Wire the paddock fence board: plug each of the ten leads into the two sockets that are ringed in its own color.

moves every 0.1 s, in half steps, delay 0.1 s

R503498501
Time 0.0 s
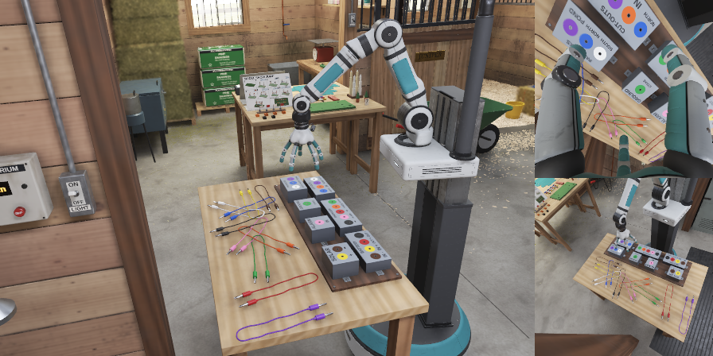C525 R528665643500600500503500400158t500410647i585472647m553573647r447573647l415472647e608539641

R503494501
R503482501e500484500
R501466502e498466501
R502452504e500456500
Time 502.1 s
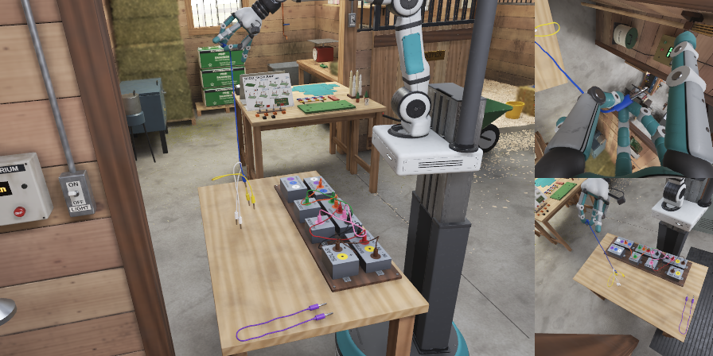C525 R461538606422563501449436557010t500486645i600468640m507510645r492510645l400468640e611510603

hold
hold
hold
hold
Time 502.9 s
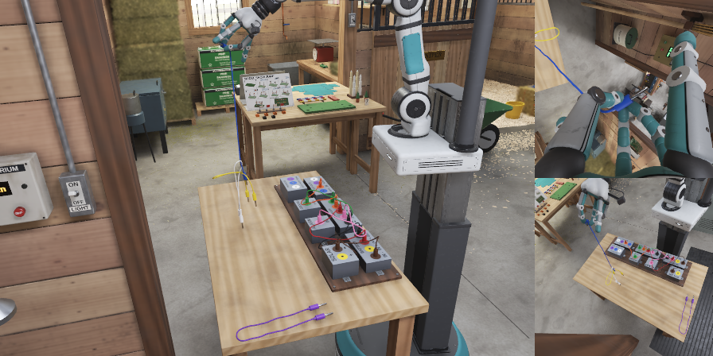C525 R461538606422563501449436557010t500486645i600468640m508510645r492510645l400468640e611510603

hold
hold
hold
hold
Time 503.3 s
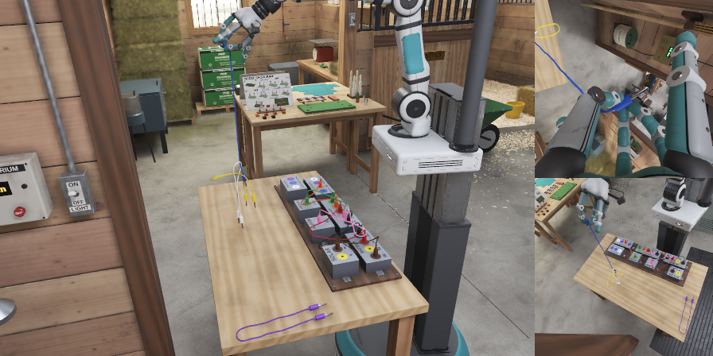C525 R461538606422563501449436557010t500486645i600468640m508510645r492510645l400468640e611510603

hold
hold
hold
hold
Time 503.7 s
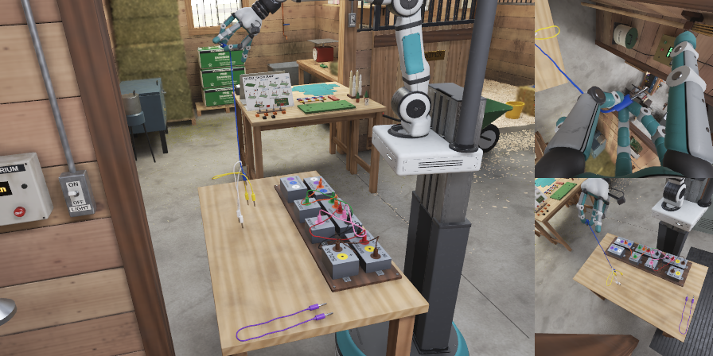C525 R461538606422563501449436557010t500486645i600468640m508510645r492510645l400468640e611510603

hold
hold
hold
hold
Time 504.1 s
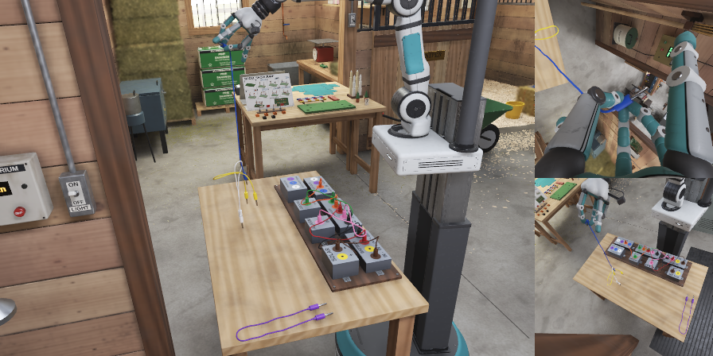C525 R461538606422563501449436557010t500486645i600468640m508510645r492510645l400468640e611510603

hold
hold
R503498488500496500500
R503496472500494500500
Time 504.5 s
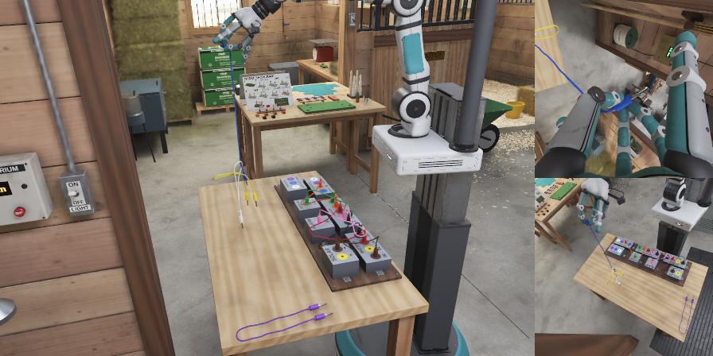C525 R461538606422563501449436557010t500486645i600468640m508510645r492510645l400468640e611510603

R504496459501492502500
R505496452501492502500t499532474m497474483r505474483
R506498447500490500500
R505498446500490500500
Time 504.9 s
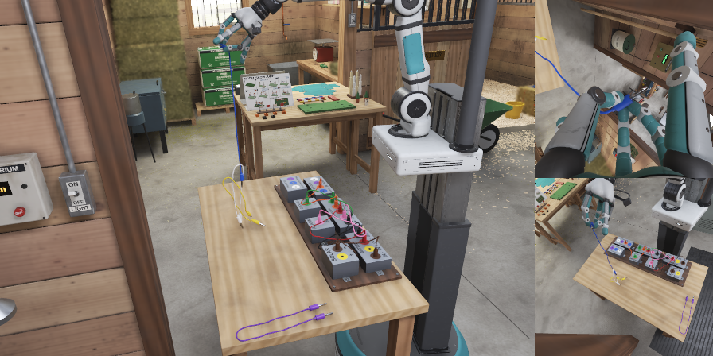C525 R461538598422562498447435554010t500486645i600468640m508510645r492510645l400468640e611510603

R505498446500490500500
R505498446500488500500
R505496446500488500500
R505496446498490501500
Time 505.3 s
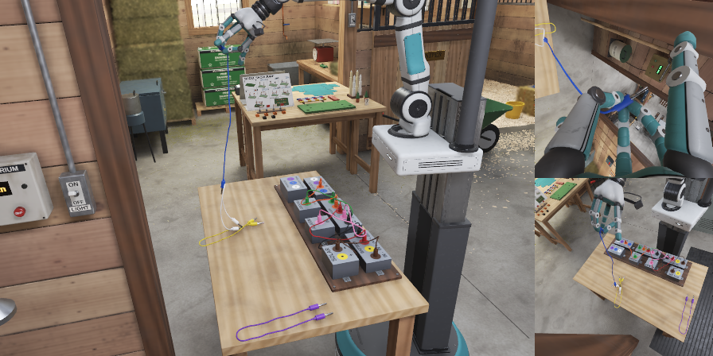C525 R461538583423563491442435549010t500486645i600468640m508510645r492510645l400468640e610510601

R505498446498490501500
R505498446500490500500
R504498448500490500500
R501498447498490501500
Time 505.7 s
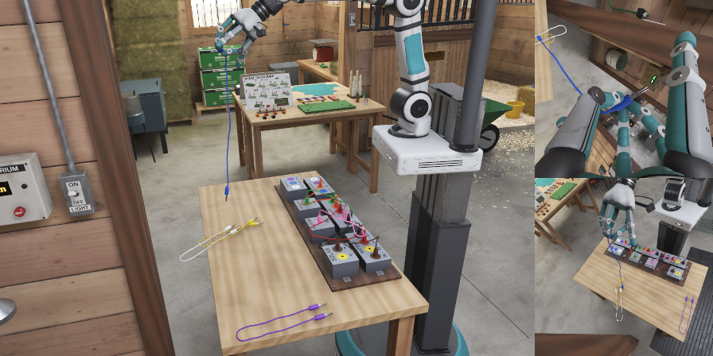C525 R462538572423563486439435545010t500486645i600468640m508510645r492510645l400468640e609510600

R501500447498490501500
R503500446500490500500
R503500446500490500500
R502502449500490500500
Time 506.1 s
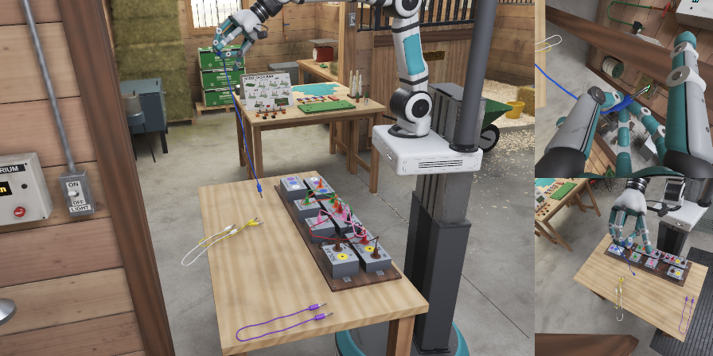C525 R461538559425563480436435541010t500486645i600468640m508510645r492510645l400468640e606511598

R499514457499492498500
R499528472500494496500
R499540498501498493500
R501546522501502493500
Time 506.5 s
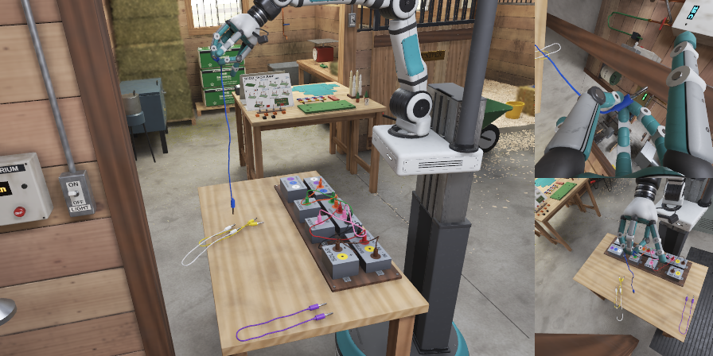C525 R461542549427564476432436536010t500486645i600468640m508510645r492510645l400468640e603512596

R503542536501506493500
R505538541503506492500
R504538544503506492500
R504538544503508492500
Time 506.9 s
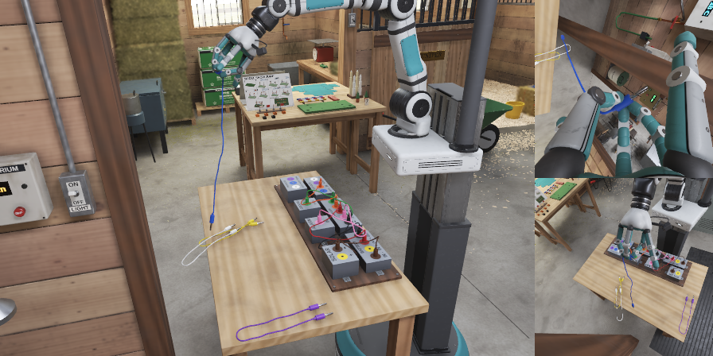C525 R461553556431569480429440538010t500486645i600468640m508510645r492510645l400468640e602512597

R504536544503508492500
R505536546501508493500
R504534549501508493500
R504532550501508493500
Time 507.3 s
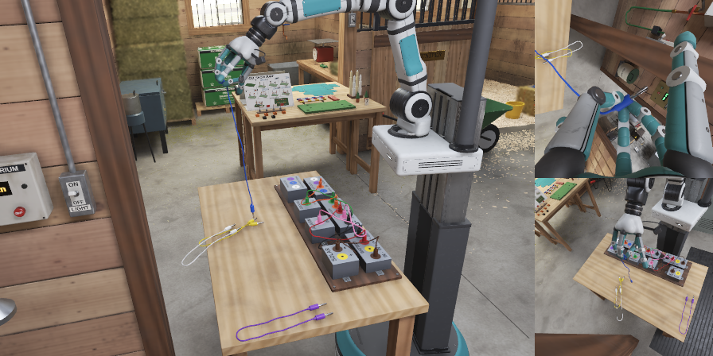C525 R461561564433573484429443541010t500486645i600468640m508510645r492510645l400468640e602512598

R504530550501508493500
R505530548501508493500
R506532545501508493500
R505530541501508493500
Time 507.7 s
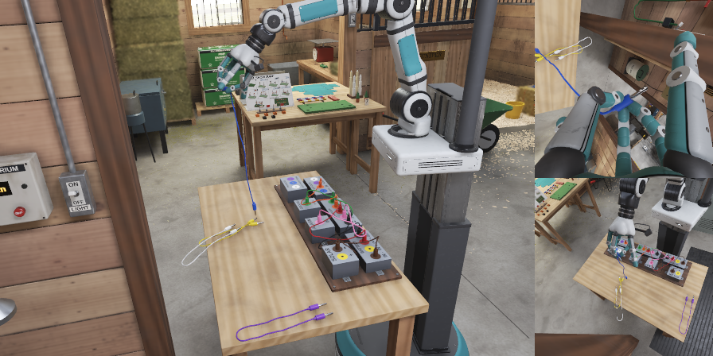C525 R461569576437577489428447545010t500486645i600468640m508510645r492510645l400468640e601512600

R504528535502506495500t499532474m498474484r504474483
R503524527502504495500
R504516520
R505510515501502497500
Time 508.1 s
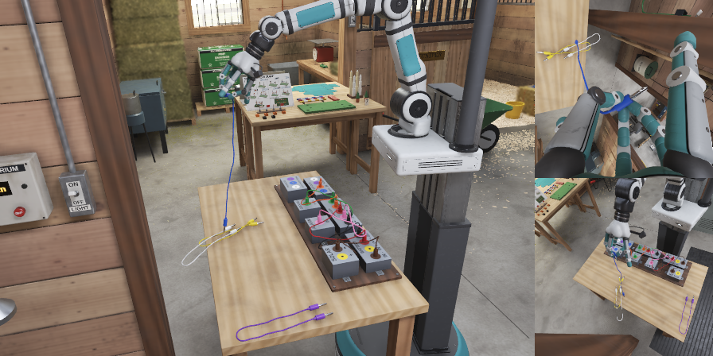C525 R462575582440579492428449547010t500486645i600468640m508510645r492510645l400468640e600512600

R504504509
R502500506
hold
hold
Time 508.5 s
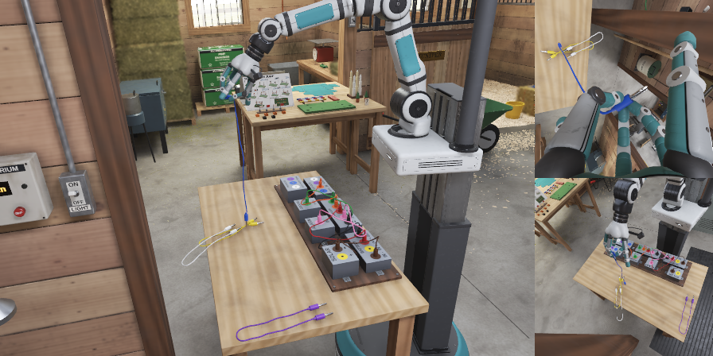C525 R462577584441580493427450547010t500486645i600468640m508510645r492510645l400468640e600513600

hold
hold
hold
hold
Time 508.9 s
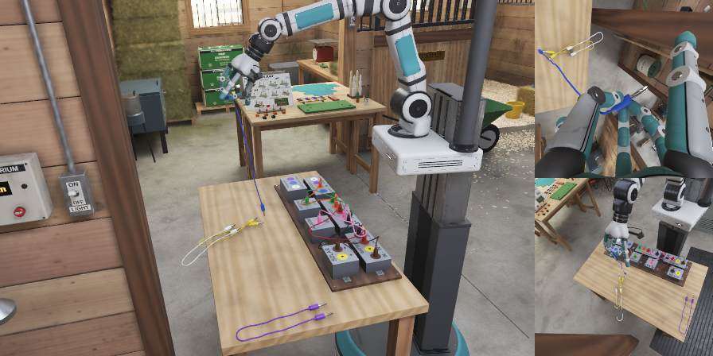C525 R462577584441580493427450547010t500486645i600468640m508510645r492510645l400468640e600513600

hold
R503498503498500501500
hold
hold
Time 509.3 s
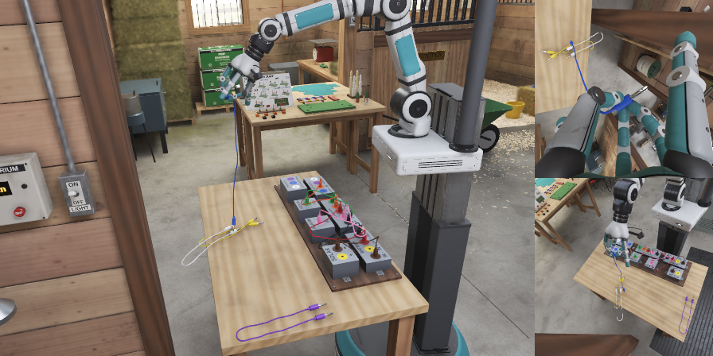C525 R462577584440580493428450548010t500486645i600468640m508510645r492510645l400468640e600512600

hold
hold
hold
hold
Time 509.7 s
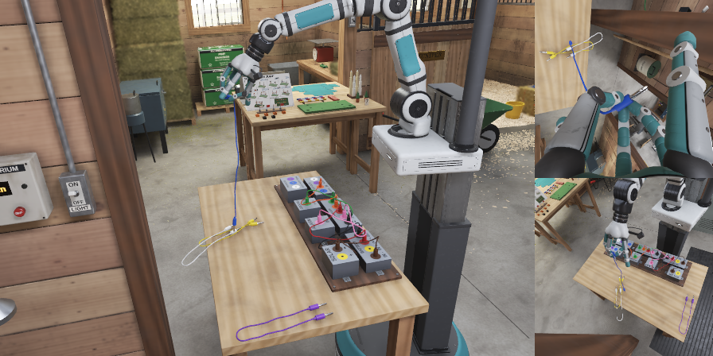C525 R462577584440580493428450548010t500486645i600468640m508510645r492510645l400468640e600512600

hold
hold
hold
hold
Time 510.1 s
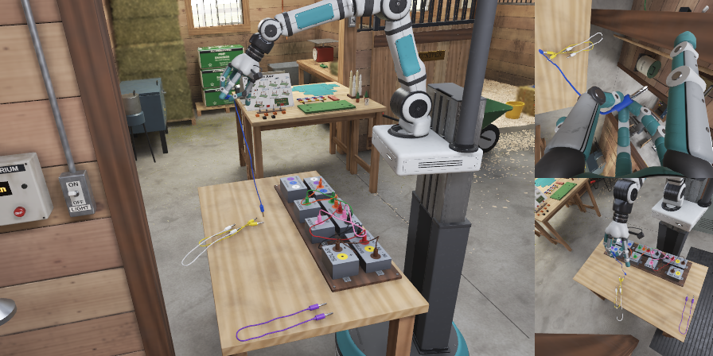C525 R462577584440580493428450548010t500486645i600468640m508510645r492510645l400468640e600512600

hold
hold
hold
hold
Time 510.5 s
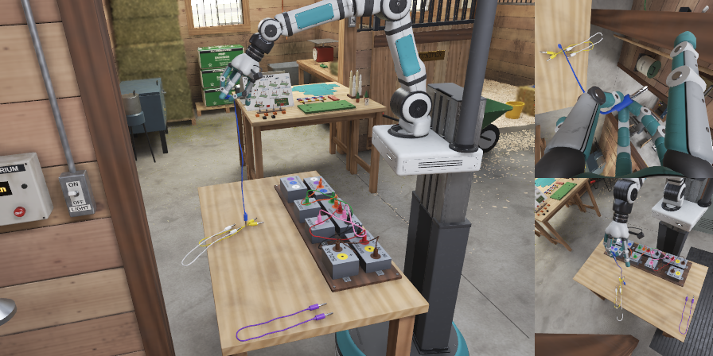C525 R462577584440580493428450548010t500486645i600468640m508510645r492510645l400468640e600512600

hold
hold
hold
hold
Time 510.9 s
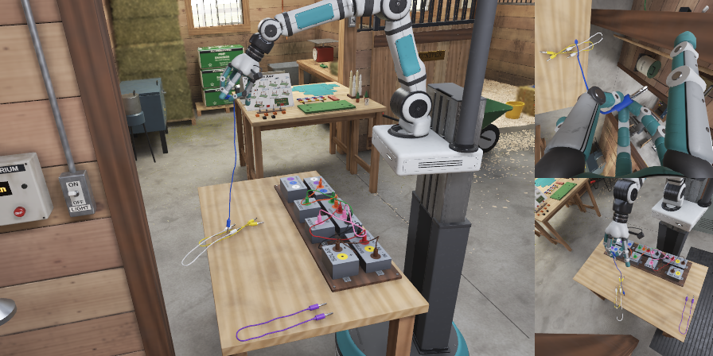C525 R462577584440580493428450548010t500486645i600468640m508510645r492510645l400468640e600512600

hold
hold
Rt499533473r503474483
hold
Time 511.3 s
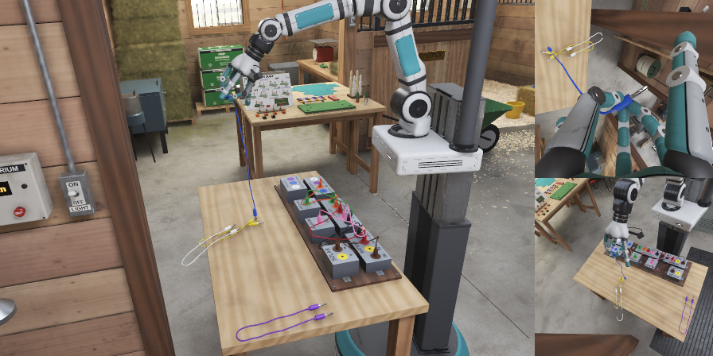C525 R462577584440580493428450548010t500486645i600468640m508510645r492510645l400468640e600512600

hold
hold
hold
hold
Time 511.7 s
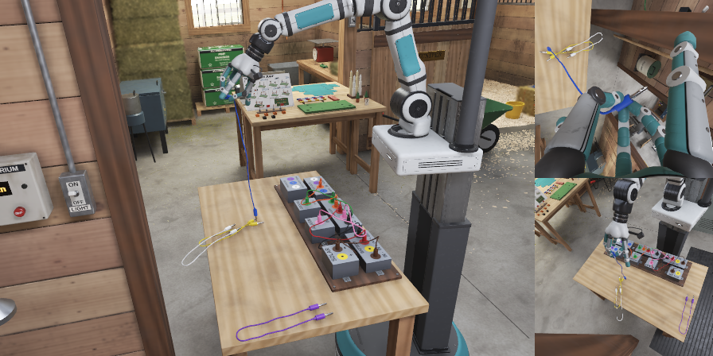C525 R462577584440580493428450548010t500486645i600468640m508510645r492510645l400468640e600512600

hold
hold
hold
hold
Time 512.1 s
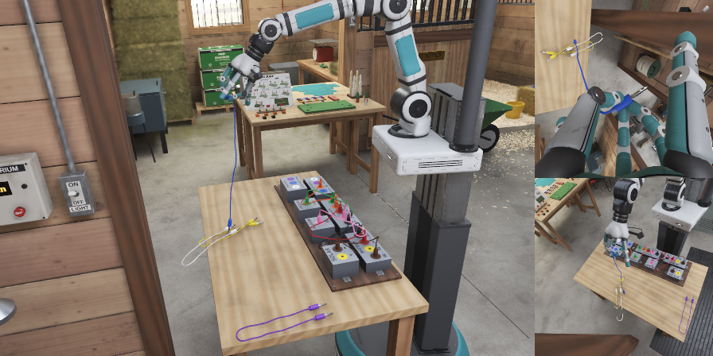C525 R462577584440580493428450548010t500486645i600468640m508510645r492510645l400468640e600512600

hold
hold
hold
hold
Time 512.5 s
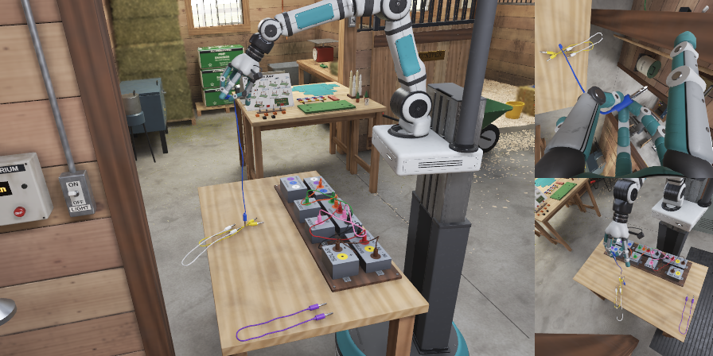C525 R462577584440580493428450548010t500486645i600468640m508510645r492510645l400468640e600512600

hold
hold
hold
hold
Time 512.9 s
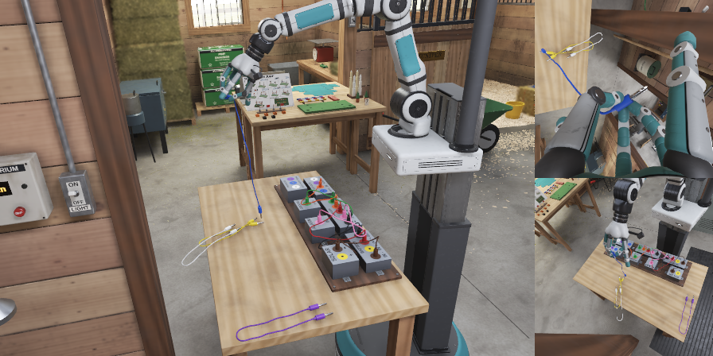C525 R462577584440580493428450548010t500486645i600468640m508510645r492510645l400468640e600512600

hold
hold
hold
hold
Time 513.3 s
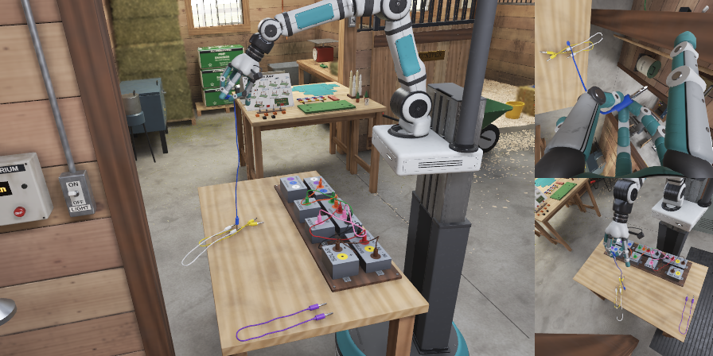C525 R462577584440580493428450548010t500486645i600468640m508510645r492510645l400468640e600512600

hold
hold
hold
hold
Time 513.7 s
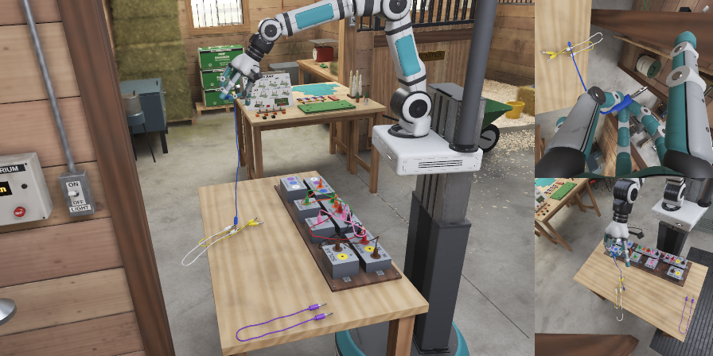C525 R462577584440580493428450548010t500486645i600468640m508510645r492510645l400468640e600512600

hold
hold
hold
hold
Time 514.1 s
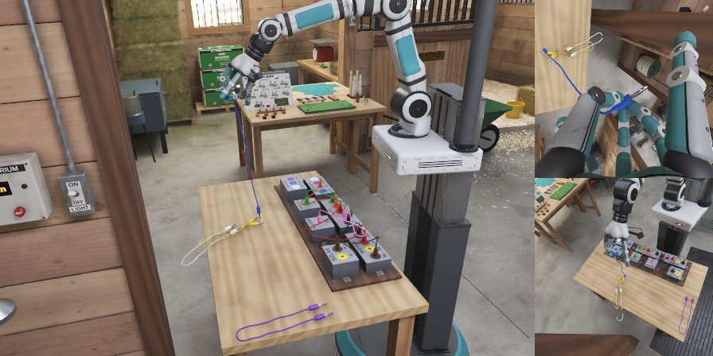C525 R462577584440580493428450548010t500486645i600468640m508510645r492510645l400468640e600512600

hold
hold
hold
hold
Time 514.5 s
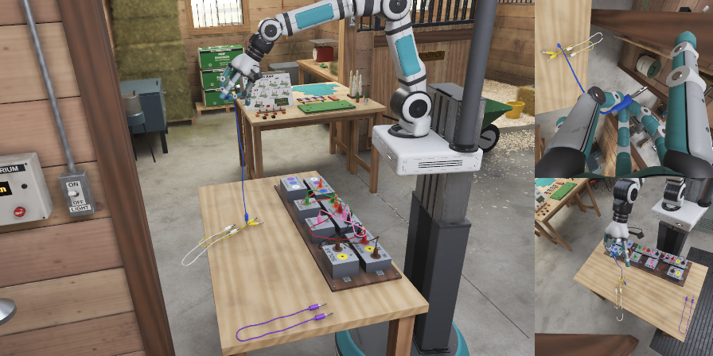C525 R462577584440580493428450548010t500486645i600468640m508510645r492510645l400468640e600512600

hold
hold
hold
hold
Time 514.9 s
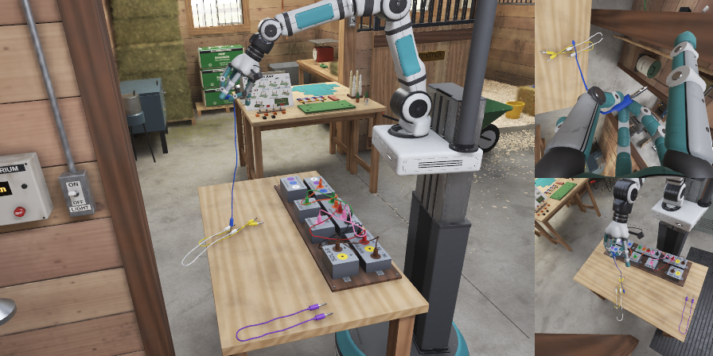C525 R462577584440580493428450548010t500486645i600468640m508510645r492510645l400468640e600512600

hold
hold
hold
hold
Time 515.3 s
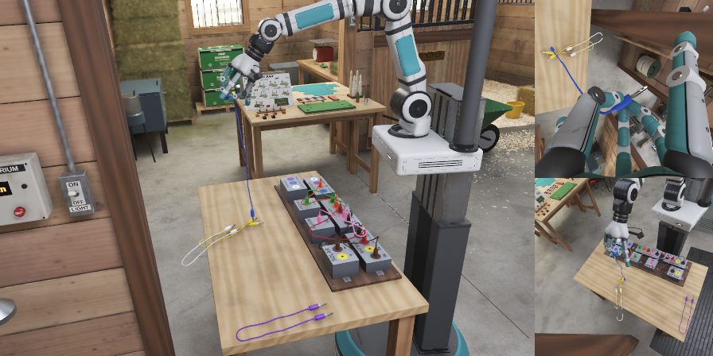C525 R462577584440580493428450548010t500486645i600468640m508510645r492510645l400468640e600512600

hold
hold
hold
hold
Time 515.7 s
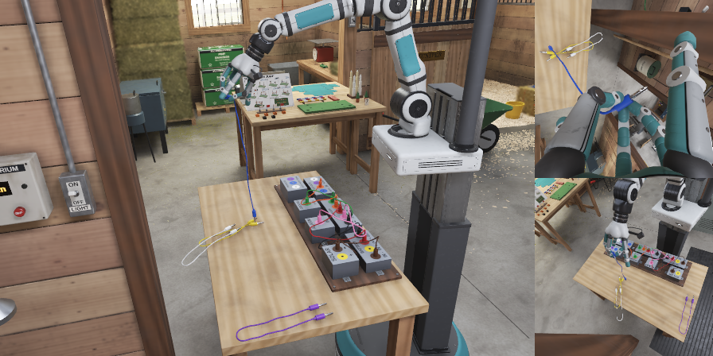C525 R462577584440580493428450548010t500486645i600468640m508510645r492510645l400468640e600512600

hold
hold
hold
hold
